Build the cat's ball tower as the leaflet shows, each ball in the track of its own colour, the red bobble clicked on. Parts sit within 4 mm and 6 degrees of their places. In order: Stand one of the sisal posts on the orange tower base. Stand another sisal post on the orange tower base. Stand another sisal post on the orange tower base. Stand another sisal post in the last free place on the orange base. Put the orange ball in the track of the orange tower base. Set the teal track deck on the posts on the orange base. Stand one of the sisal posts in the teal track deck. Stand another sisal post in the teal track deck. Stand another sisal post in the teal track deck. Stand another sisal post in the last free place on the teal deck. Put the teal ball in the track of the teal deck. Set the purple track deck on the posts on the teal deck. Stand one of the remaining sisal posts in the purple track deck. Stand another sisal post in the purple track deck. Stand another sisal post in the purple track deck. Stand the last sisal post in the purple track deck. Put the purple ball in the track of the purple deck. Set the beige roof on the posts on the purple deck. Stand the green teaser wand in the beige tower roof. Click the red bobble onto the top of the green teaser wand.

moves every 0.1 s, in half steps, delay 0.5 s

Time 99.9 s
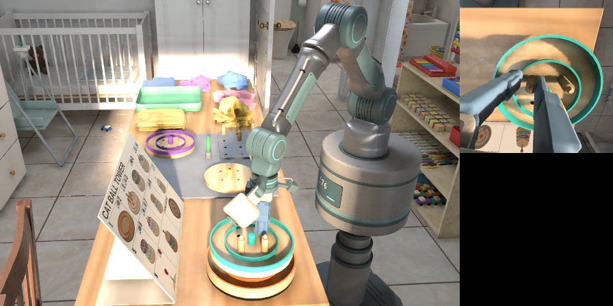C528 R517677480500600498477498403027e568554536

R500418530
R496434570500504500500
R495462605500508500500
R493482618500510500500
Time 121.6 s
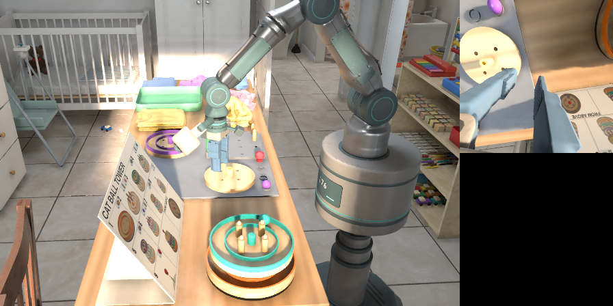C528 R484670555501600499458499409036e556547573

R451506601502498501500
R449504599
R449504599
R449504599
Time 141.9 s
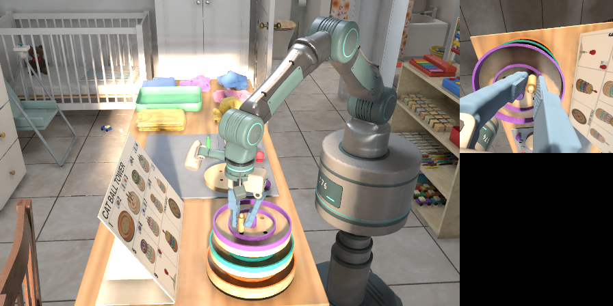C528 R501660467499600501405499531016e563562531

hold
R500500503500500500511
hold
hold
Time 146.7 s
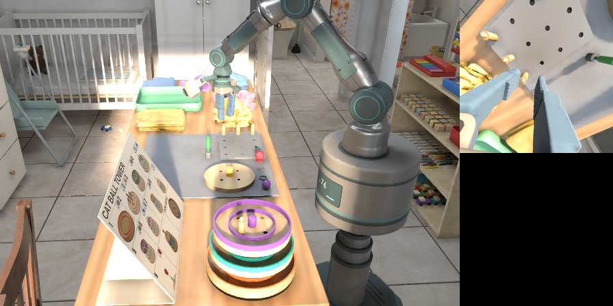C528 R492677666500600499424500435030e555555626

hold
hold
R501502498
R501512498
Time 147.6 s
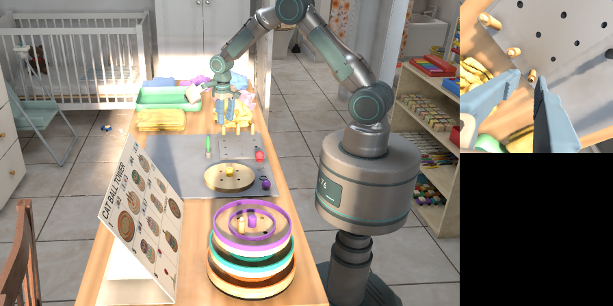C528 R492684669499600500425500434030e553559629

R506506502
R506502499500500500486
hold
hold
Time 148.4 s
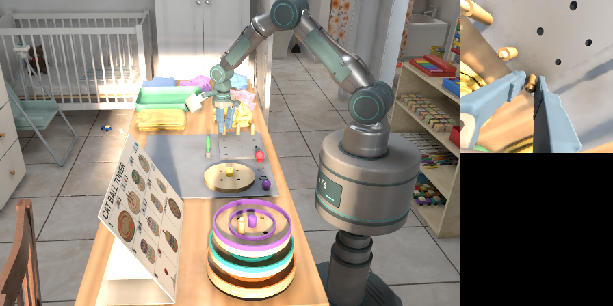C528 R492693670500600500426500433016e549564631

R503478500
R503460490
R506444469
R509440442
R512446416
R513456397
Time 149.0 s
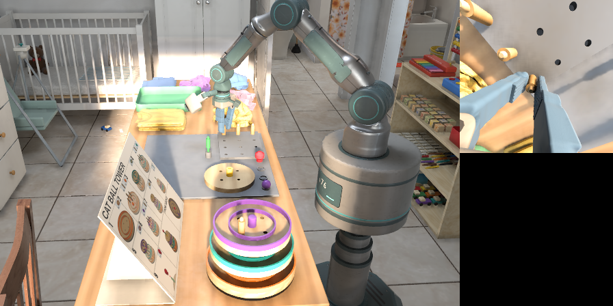C528 R492691670500600500426500433016e550563631

R515466388
R516472387
R516476387
R516478387
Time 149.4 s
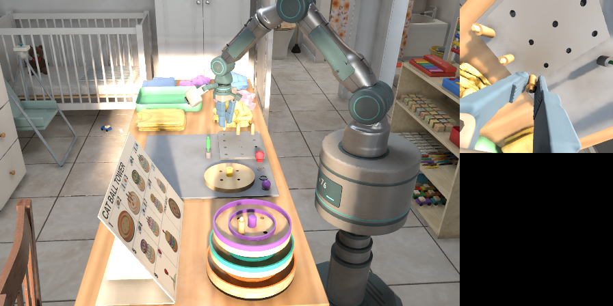C528 R493681659499600500426500433016e555554623

R516478387
R516478387
R518478385
R518478385
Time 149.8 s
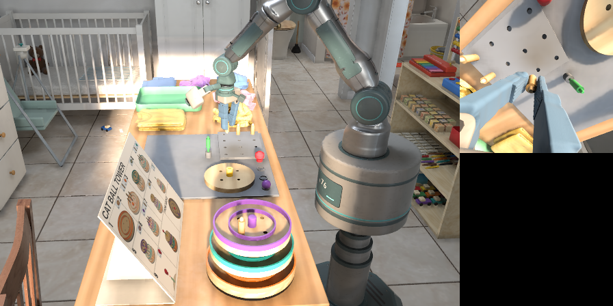C528 R496675637500600501426500433016e560546610

R515478385
R515476385
R516478384497500500500
R516478384
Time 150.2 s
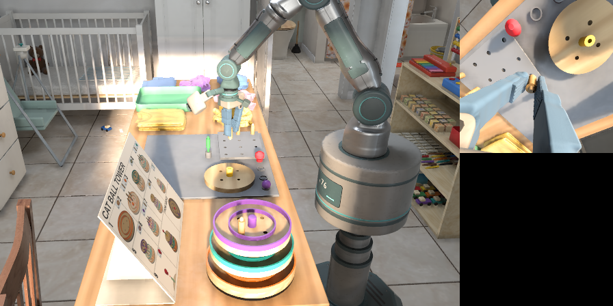C528 R498671614500600500426500433016e565540598

R515478385
R515478385
R515478385
R515476385
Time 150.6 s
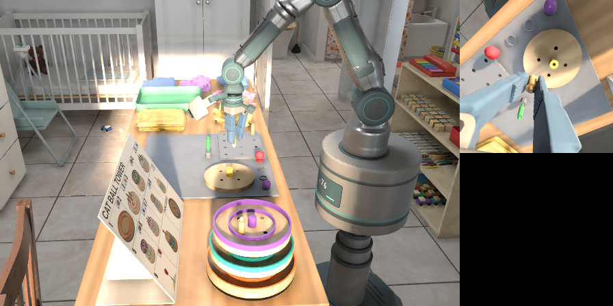C528 R501667590500600500426500433016e570537588

R515476385
R515478385
R515480385
R513478384
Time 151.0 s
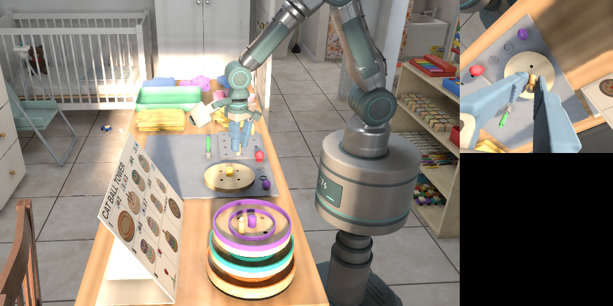C528 R504664570500600500426500433016e573536582

R515478385497500500500
R515478385
R515478385
R515478385
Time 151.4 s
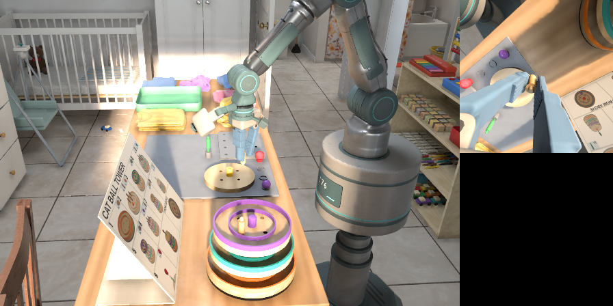C528 R507659544500600500426500433016e576536571

R515478385
R514480387
R514478387
R515480388497502500500
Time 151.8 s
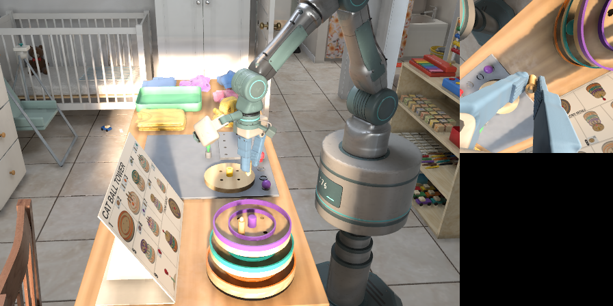C528 R510655521500600500426500433016e576537562

R515482388
R517488389
R514500393
R513518407
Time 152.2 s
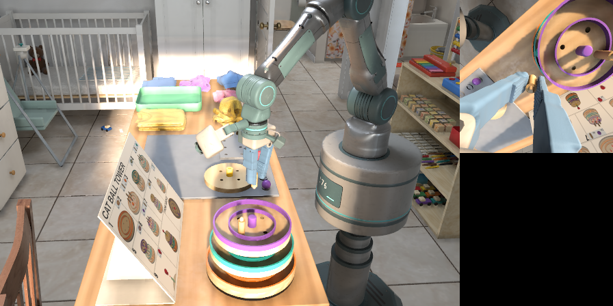C528 R512651497500600499426500433016e575541552

R508540440
R505548474
R501540496
R503524502
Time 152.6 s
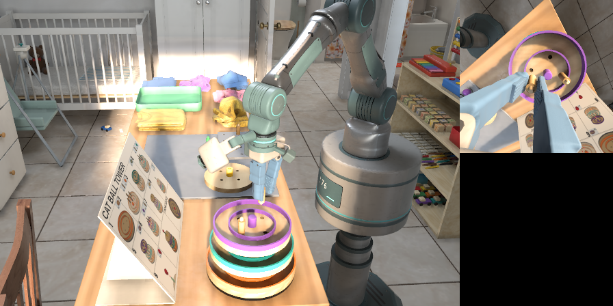C528 R515649477500600499425500434016e574546543

hold
hold
R500498503
hold
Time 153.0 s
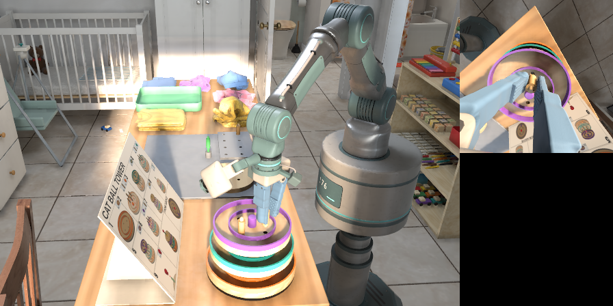C528 R516658466500600499425499434016e572554533

hold
R500498503500500503500
hold
R503502502500498503500
R503506502
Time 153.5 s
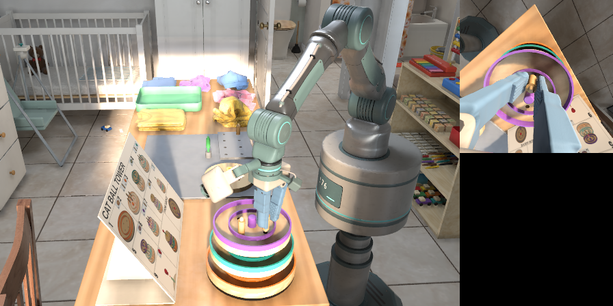C528 R516659466500600498425499434016e571555533

R502510504
R500510503
R500506503
hold
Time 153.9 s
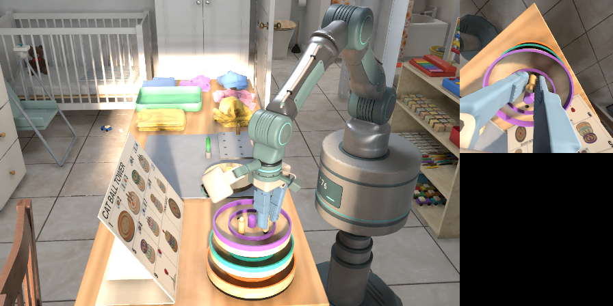C528 R516660466499600499425498434016e572555532

hold
R500496503500500500511
hold
hold
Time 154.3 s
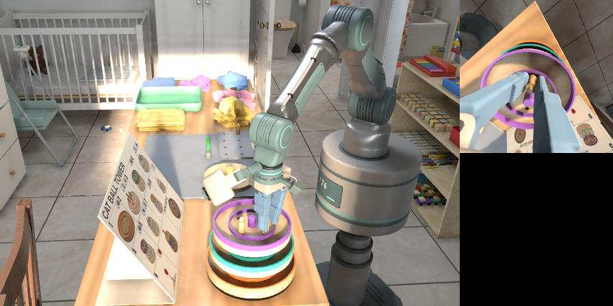C528 R516662466499600499426498433016e571555532

hold
hold
R502488501
R498472499500500500503
R499446502
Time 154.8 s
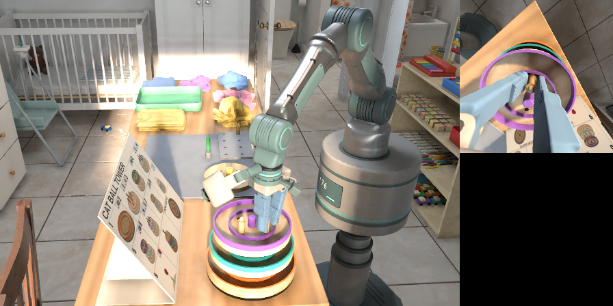C528 R516662466499600499426498433027e571555532

R498424509
R498424539
R497444576
R496472608
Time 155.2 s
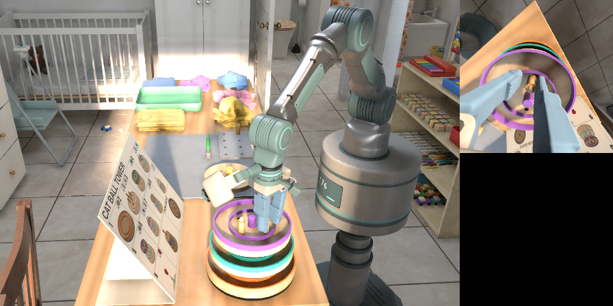C528 R516662466499600499426498433027e571555532

R496490618
R496506620
R496512618
R496514618
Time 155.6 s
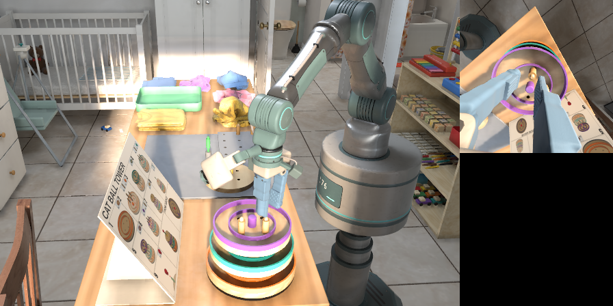C528 R516649468499600499426498433030e574551536

R496514620
R496514620
R496514618
R496514618
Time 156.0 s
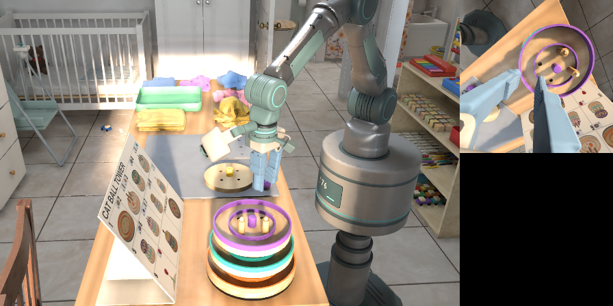C528 R515647493499600498426498433030e578540553

R496514618
R496514618
R496514618501500498500
R496514618
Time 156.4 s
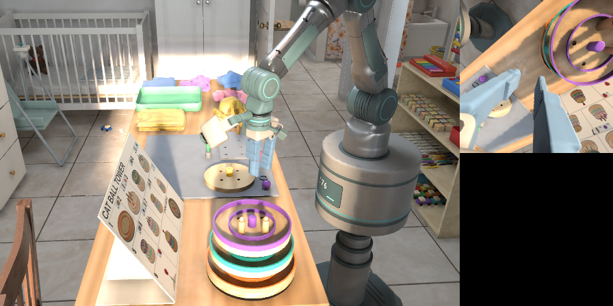C528 R514651517498600498426498433030e581535564

R496516618
R497516616503500500500
R496514618
R496514618
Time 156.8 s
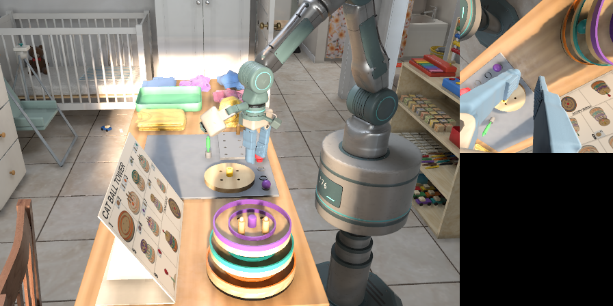C528 R513654540498600498426498433030e583533573

R496514618
R494514616
R494514616
R497516616
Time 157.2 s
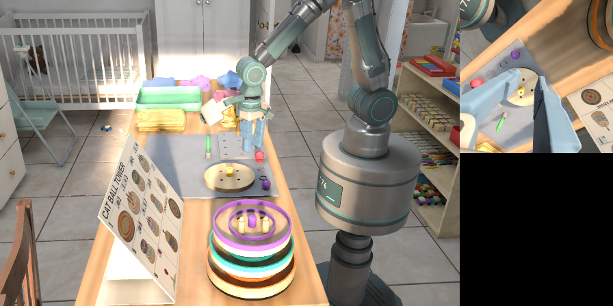C528 R512658564499600498426498433030e582532581

R497516616503500500500
R494516616
R494514616
R494516616
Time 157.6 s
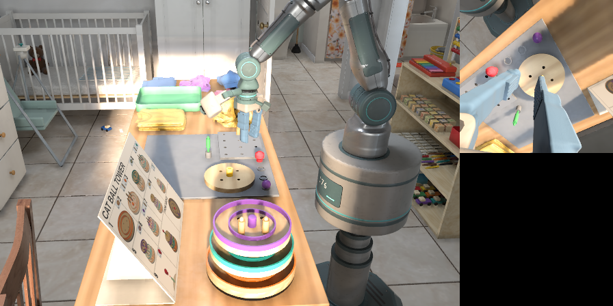C528 R510661588499600498426498433030e580532589

R494514616
R494516616
R494514616
R494516616503500500500
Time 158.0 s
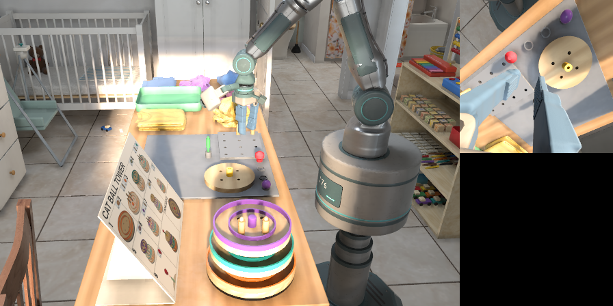C528 R510665611499600498426498433030e576535598

R494518616
R495524612
R496530608
R497538589
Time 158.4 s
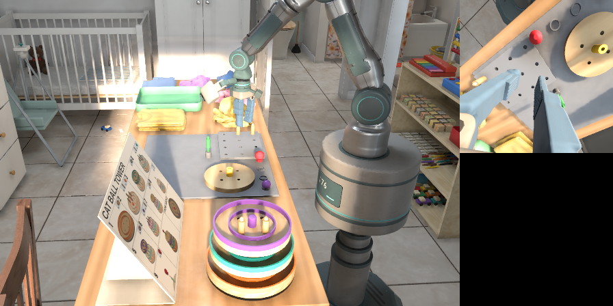C528 R509668635499600499426498433030e571539609

R499546564
R498542536
R499532514
R500516503
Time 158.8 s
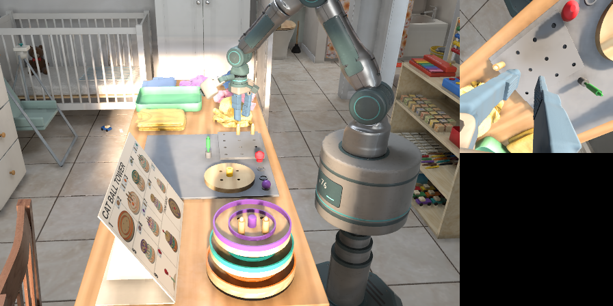C528 R508673658499600499426499433030e566546621

hold
hold
hold
R501506498
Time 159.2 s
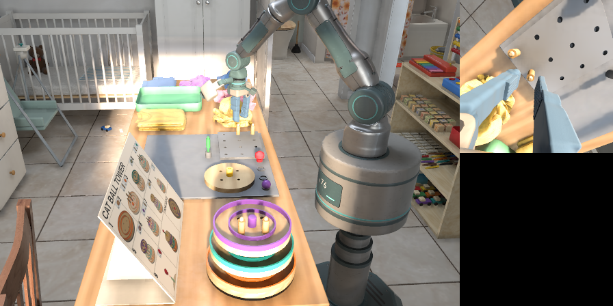C528 R507681670500600499426499433030e562551628

R501518498
R501530498
R501536498500502500495
R503532500
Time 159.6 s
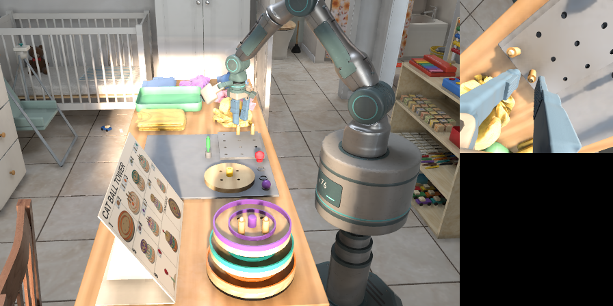C528 R507683670499600500426499433030e561552629

R504522501
R506510502502500501500
R506504499502500501487
hold
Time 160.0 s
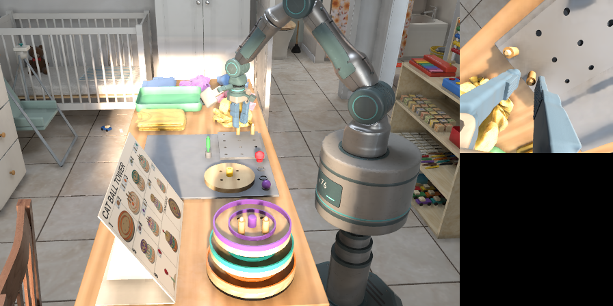C528 R507689670500600500425499433030e558555631

hold
hold
R503498500500500500495
hold
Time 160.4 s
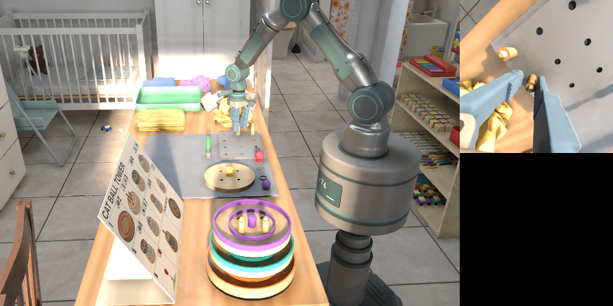C528 R507693671499600500425500434017e557557632

hold
R501494498
R501480498
R502462491
R502444468
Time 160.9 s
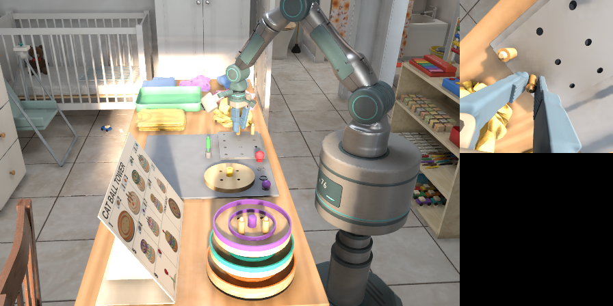C528 R507693671499600500425500434016e557557632

R501438440
R498444413
R499456393
R499466383
R500472382
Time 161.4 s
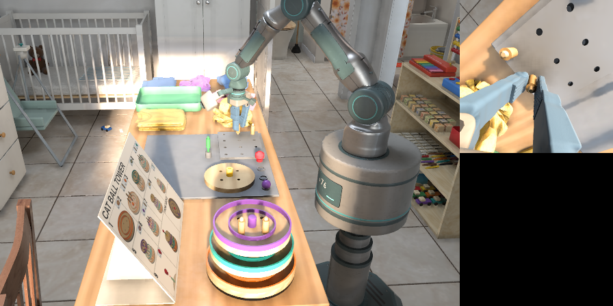C528 R507688670499600500425500434016e560553629

R499476383
R499476383
R498476380
R498476380
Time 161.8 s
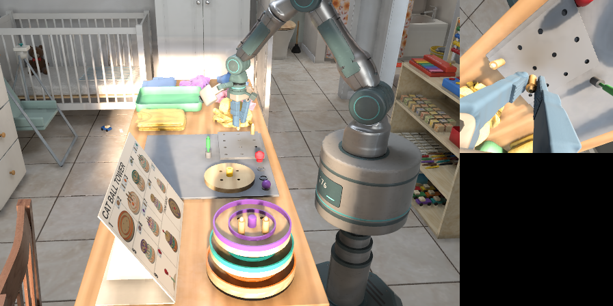C528 R506678651499600501425500434016e564545615

R497476379
R498478380
R498478380
R497476382
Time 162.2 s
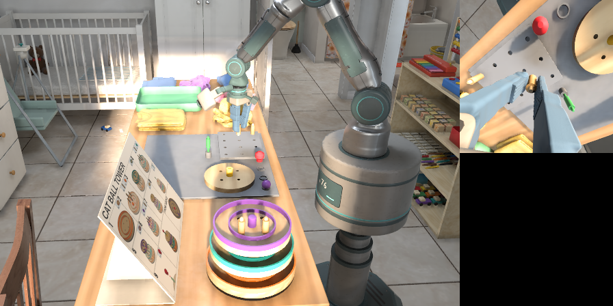C528 R506674628500600501425500434016e568539603

R497476382
R497478379
R497478379
R497476379
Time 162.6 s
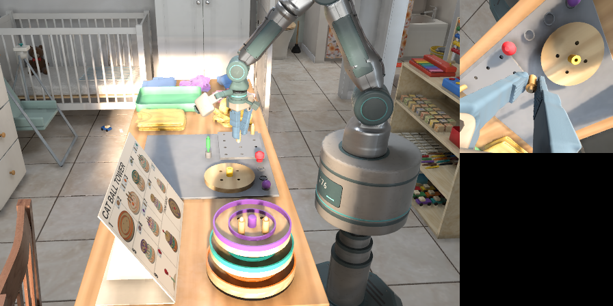C528 R505669603500600501425500434016e571536592

R496476381496500502500
R497476379
R497476379
R497478382
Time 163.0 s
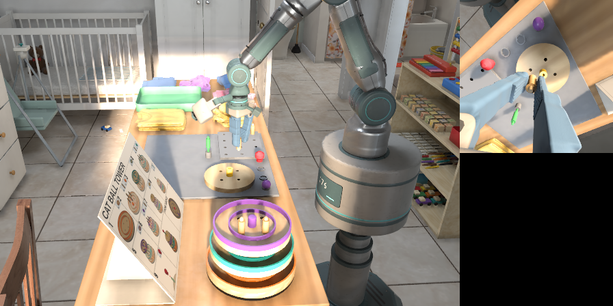C528 R504666583500600501425500434016e573536585

R497478382
R496478381
R496478381
R497478382
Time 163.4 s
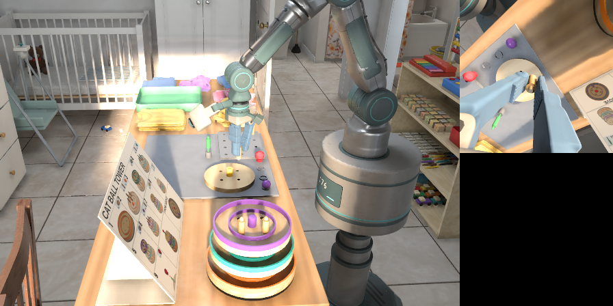C528 R503661555499600500425499434016e574536574

R497476382
R497478382
R497478382
R496484384
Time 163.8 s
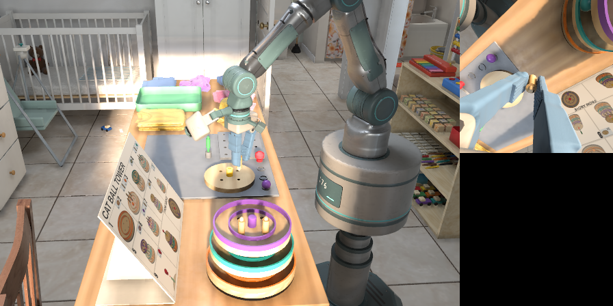C528 R502657534499600500425499434016e573538567

R498492385
R497506395
R500524422
R501538453
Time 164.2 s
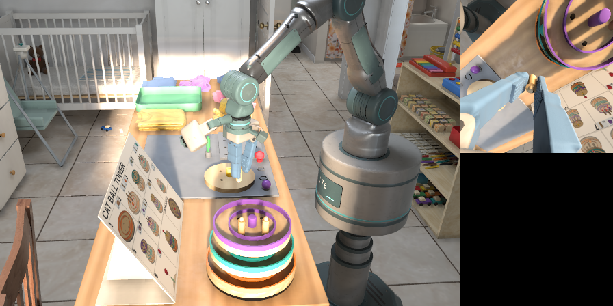C528 R501652510500600500425500434016e571542556

R499538482496500502500
R500526497
R502510504
R502502504
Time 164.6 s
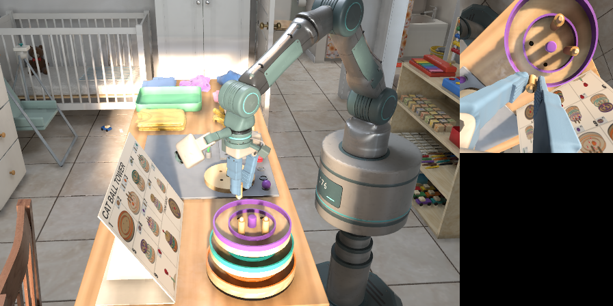C528 R500652484500600500425500433016e566552541

hold
hold
hold
R500498503
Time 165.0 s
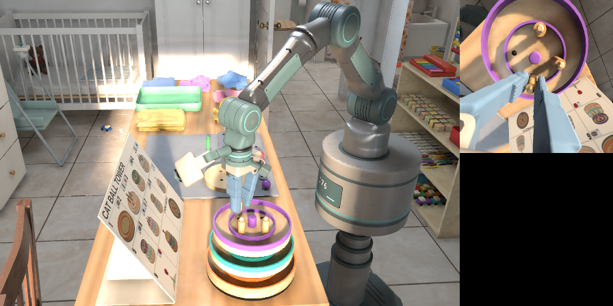C528 R500659480499600498425498434016e565555539

R502502504
R502506504
R503508502
R502508501
R502510501
R502506504
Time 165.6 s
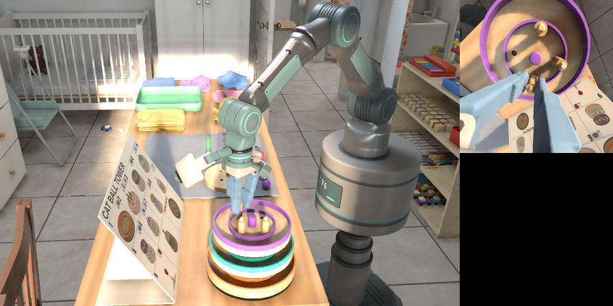C528 R500659480499600498425498434016e564555539

R502502504
hold
hold
R500498503500500500511
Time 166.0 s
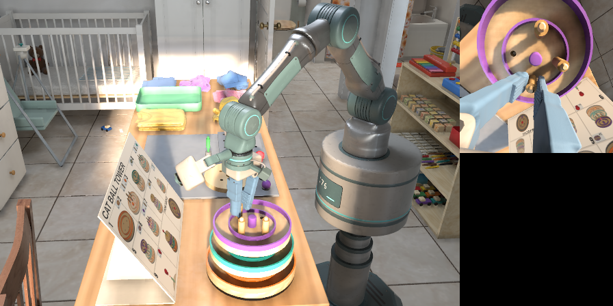C528 R500662480499600498425498434016e564555538

hold
hold
hold
hold
hold
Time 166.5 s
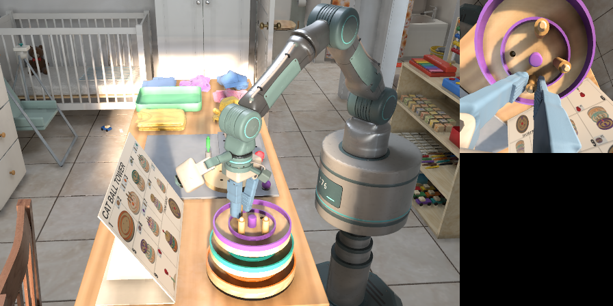C528 R500662480499600498425498434016e564556538

R502494501
R500480500
R499462502500500500503
R498438509
R502428524
R507438560500502500500
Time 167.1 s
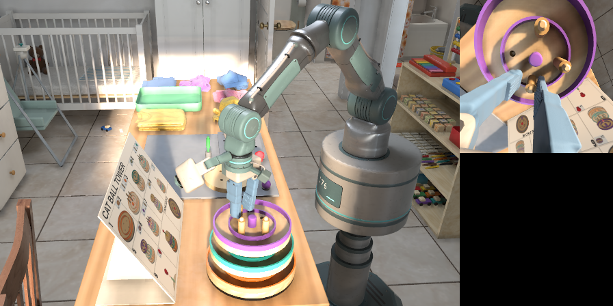C528 R500662480499600498425498434027e564556538

R511464597500506500500
R512488615500506500500
R513502618501506498500
R514510617501506498500
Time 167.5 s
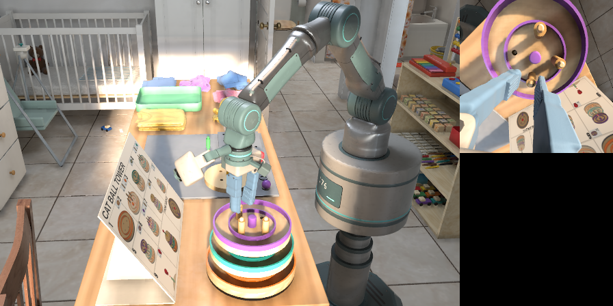C528 R500654481499600499425498434030e566552541

R514512617501506498500
R514514617501506498500
R514514617503506500500
R514514617503506500500
